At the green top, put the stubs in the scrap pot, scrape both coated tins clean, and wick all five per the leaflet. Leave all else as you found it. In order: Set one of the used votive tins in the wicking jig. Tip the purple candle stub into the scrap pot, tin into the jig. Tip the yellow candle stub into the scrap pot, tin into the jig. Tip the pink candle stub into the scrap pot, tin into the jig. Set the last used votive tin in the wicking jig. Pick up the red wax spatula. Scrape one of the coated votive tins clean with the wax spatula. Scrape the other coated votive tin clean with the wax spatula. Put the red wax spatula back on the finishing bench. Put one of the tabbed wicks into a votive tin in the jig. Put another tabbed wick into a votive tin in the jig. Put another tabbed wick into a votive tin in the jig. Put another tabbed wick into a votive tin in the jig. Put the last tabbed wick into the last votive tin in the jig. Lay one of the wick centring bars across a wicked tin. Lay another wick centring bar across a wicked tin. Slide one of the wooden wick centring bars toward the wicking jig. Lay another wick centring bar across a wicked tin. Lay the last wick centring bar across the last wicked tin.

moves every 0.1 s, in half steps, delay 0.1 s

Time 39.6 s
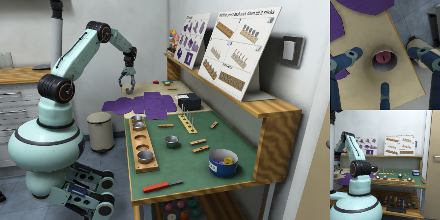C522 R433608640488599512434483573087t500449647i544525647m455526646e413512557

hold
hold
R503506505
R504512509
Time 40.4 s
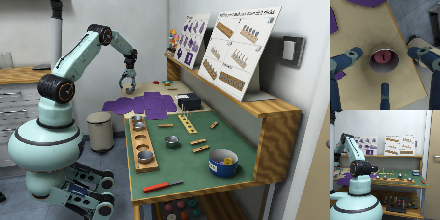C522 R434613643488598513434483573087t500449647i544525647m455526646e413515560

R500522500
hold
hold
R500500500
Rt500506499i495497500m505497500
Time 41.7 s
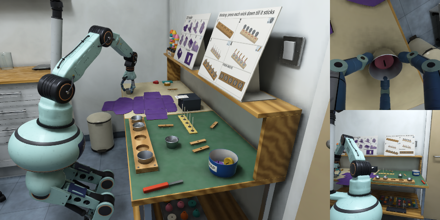C522 R434616643488598513434483573051t500469648i529517648m470518648e414517561

Rt500507496i489493494m512493495
hold
Ri489494496m511494497
hold
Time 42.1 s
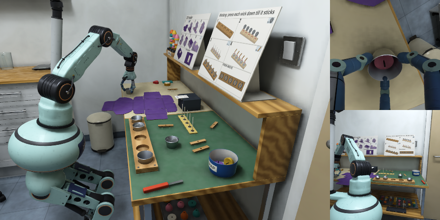C522 R434617643488598513434483573050t500468646i528516646m470517646e414517561

hold
R502490499500502500500
R504480492500506500500
R516474470501518497500
R530474445501534497500
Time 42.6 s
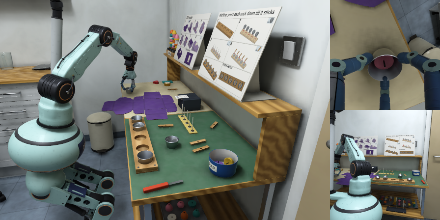C522 R434615643488598513435483574050t500468646i528516646m470517646e414516560

R544478419498552497500
R553486403497562495500
R554490395499568496500
R556490394501570494500
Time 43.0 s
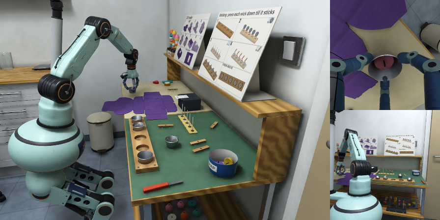C522 R443610627496599515465484592050t500468646i528516646m470517646e415505548

R557490396502568496500
R555490397503568498500
R556492394505568497500
R556492394507568495500
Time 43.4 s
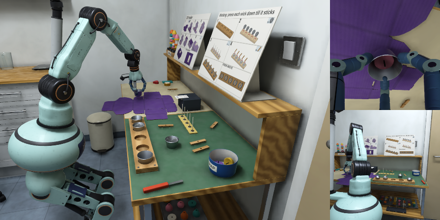C522 R456608603507598517515482597050t500468646i528516646m470517646e415495533

R557490396509568496500
R555490397512566497500
R557492396514566495500
R557492396515566497500
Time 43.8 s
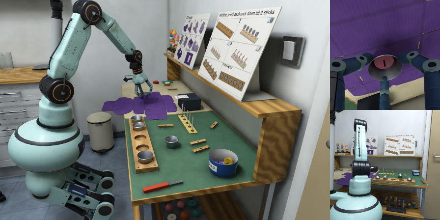C522 R468606580519596519560474575050t500468646i528516646m470517646e413488520

R557490396518568498500
R557490396519566496500
R557492396521564498500i491494498
R557492396523564499500
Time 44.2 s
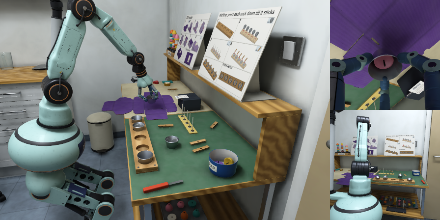C522 R481604557530593520588465533050t500468646i528516646m470517646e410485510

R558490393525564497500
R556492394527564496500
R558492393528562498500
R559492392530562499500i489495497
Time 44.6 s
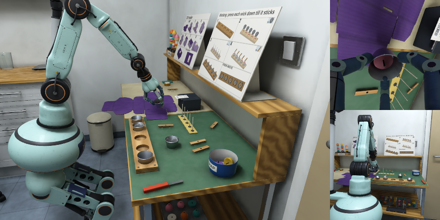C522 R493602535541589521591463482050t500468646i529516647m471517646e410484504

R558494393532562497500
R557494396532560497500
R559492394535560498500
R559490394538560498500
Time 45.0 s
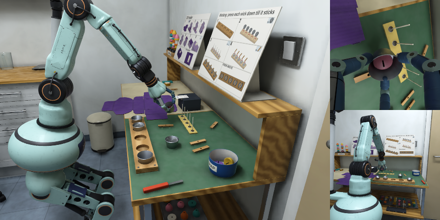C522 R506600511551584521572472436050t500468646i529516647m471517646e413485499

R557492396539556497500
R558490397541554496500
R560490396542554498500
R559490394545554498500
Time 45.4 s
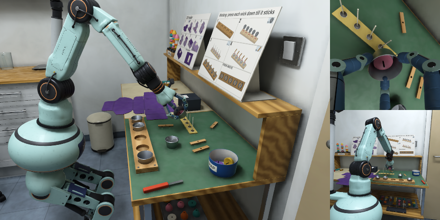C522 R519598488561577521537496407050t500468646i529516647m471517646e421489492

R557492396545552498500
R557492396545550498500
R559492394547550497500
R557492396549548498500
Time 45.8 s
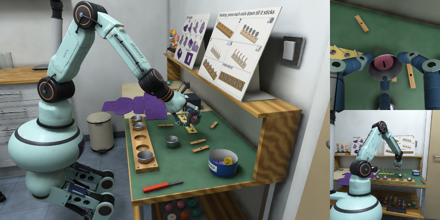C522 R531596465569569521499530405050t500468646i529516647m471517646e430496482

R559492394552546498500
R558492397551544497500
R558492397553544496500
R557492396554542497500
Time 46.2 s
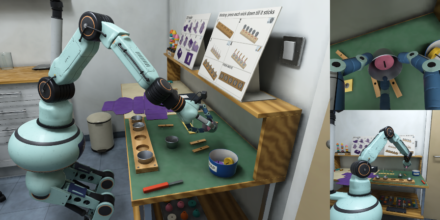C522 R544594442577561521470563429050t500468646i529517647m471517646e438506470

R557492396557540498500
R555494400556536493500i490493497
R541498419549528483500
R525502441540520470500
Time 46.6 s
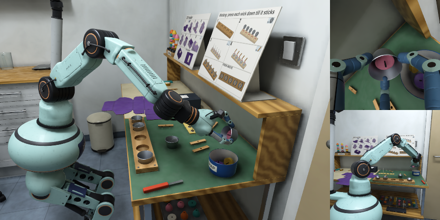C522 R556592419584550520456585472050t500468646i529516647m471517646e444521456

R505506468529510454500
R491510487520504440500
R485512493515502434500
R486514497512502436500
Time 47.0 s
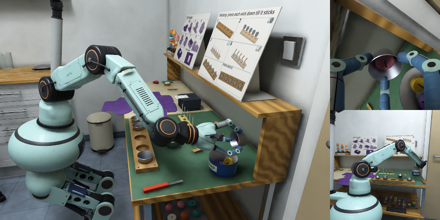C522 R558592411596517522483599498050t500468646i529516647m471517646e446533447

R487512499509502450500
R489508502505500465500
R496504505502500482500
hold
